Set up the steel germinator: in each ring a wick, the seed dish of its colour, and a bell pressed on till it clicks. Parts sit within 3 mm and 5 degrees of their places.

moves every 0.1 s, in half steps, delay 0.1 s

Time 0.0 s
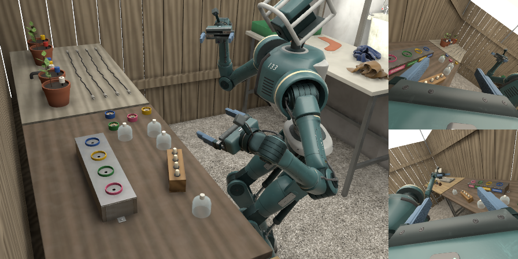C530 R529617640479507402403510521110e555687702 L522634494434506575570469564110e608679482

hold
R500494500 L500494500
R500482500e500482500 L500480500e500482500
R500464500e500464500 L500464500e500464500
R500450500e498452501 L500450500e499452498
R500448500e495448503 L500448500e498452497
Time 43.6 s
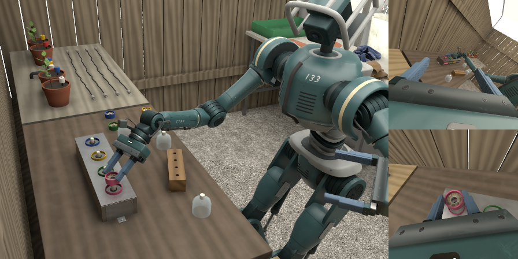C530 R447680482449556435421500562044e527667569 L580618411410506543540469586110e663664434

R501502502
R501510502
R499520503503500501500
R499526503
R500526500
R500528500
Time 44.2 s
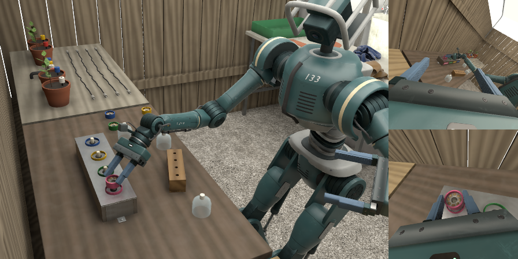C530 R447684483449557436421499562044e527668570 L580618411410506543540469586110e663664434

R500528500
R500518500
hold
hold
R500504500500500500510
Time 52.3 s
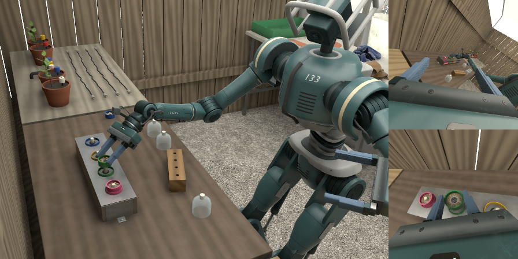C530 R436680505443555438426500568043e525670583 L580618411410506543540469586110e663664434

R500528500
R501530502
R500528500
R500516500
R500506500
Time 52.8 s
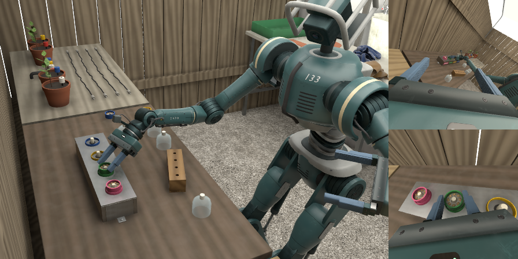C530 R436688505443555439426499568043e526672584 L580618411410506543540469586110e663664434

hold
hold
R498500501500502500510
hold
R500500500500500500500
hold
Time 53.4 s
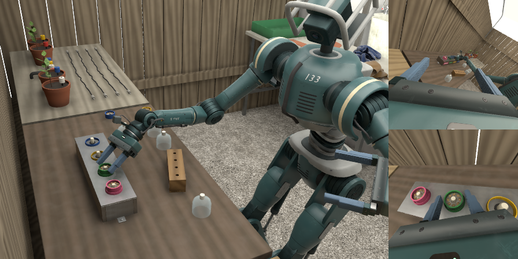C530 R436688505442554439427499568053e526672583 L580618411410506543540469586110e663664434

R499488503
R500468507500502500500e497498499
R495456531500506500500e499500510
R490464562500512500500
R481478594500518500505
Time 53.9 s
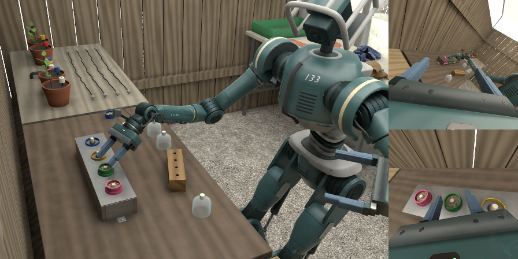C530 R435682509441554441429499570053e526672584 L580618411410506543540469586110e663664434

R479492607500520500500
R479498610500522500500
R480504612500522500500
R480510612500522500500
R480512612500522500500
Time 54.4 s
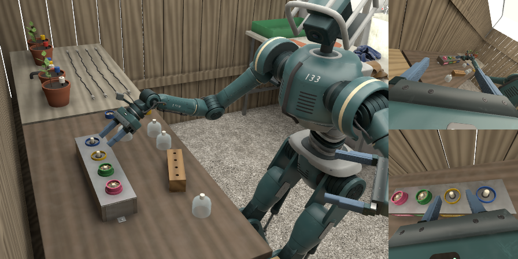C530 R430680538430554453444499583058e529675599 L580618411410506543540468586110e663663434

R480514612498522501500e519512544
R478514613498522501500e520510542
R478516613500522500500e517506541
R478516613500522500500e514500540
R480518612500522500500e515500538
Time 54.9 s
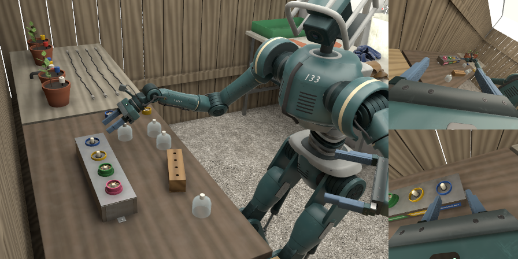C530 R425684564423554466459500591058e534677611 L580618411410506543540469586110e663664434

R480518612501522502500
R479520610501522502500
R478518613500522500500
R480520612500522500500
R479520610500522500500
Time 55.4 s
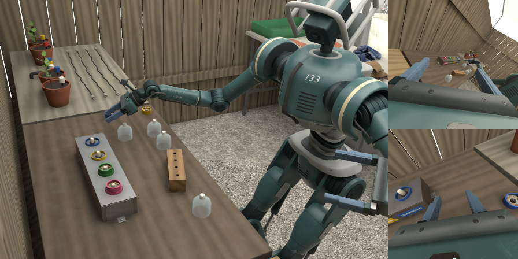C530 R420689597417553483480500598058e537676621 L580618411410506543540469586110e663664434

R480522612500522500500
R480522612500522500500
R481524606500522500500
R484524591500518500500
R487524573500514500500
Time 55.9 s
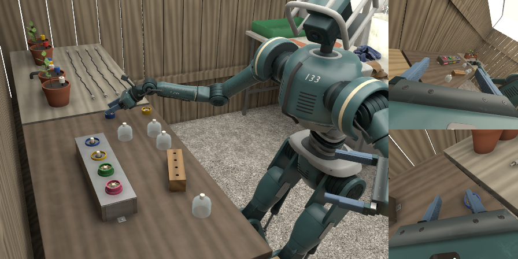C530 R415695625415553499499500600058e536673626 L580618411410506543540469586110e663664434

R491522552501510502500
R497516530501506502500
R498508513500504500500
hold
hold
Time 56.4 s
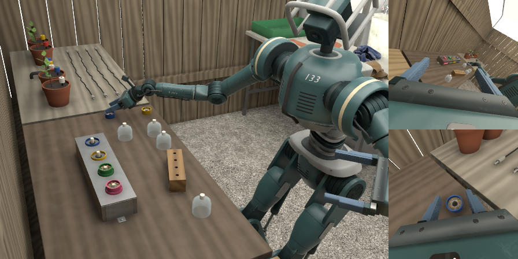C530 R413699635415553505505500600058e535671627 L580618411410506543540469586110e663664434

hold
R501512497
R500524496500500500497
R500530496
R499522498
R500514500
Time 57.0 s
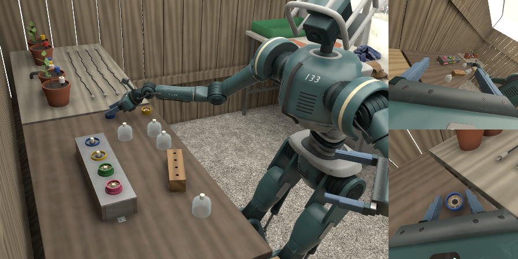C530 R413703634415553505506500600055e535672626 L580618411410506543540469586110e663664434

hold
hold
R500500500500500500485
hold
hold
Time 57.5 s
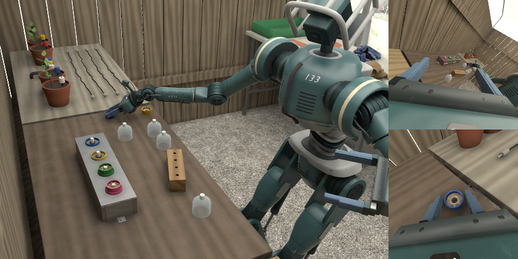C530 R413705634415553505505500600049e534672626 L580618411410506543540469586110e663664434

hold
hold
R500500500500500500496
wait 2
R502484487500498500500
R501468469500494500500
R502458441500488500500e502506492
R502462416500482500500e501508486
